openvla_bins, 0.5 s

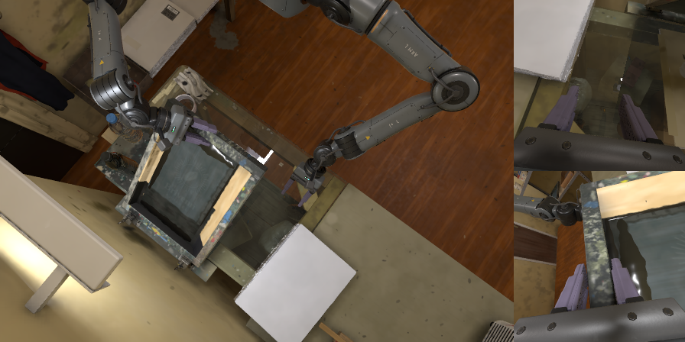R -138 -103 934, 83 22 51, -49 73 48, 36. L 125 86 1112, -42 68 60, -80 -59 11, 60. Base. Camera 1967, 0 -16 -99

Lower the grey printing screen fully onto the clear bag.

154 106 203 94 100 132 0 135 131 127 129 125 129 162 128 128 128
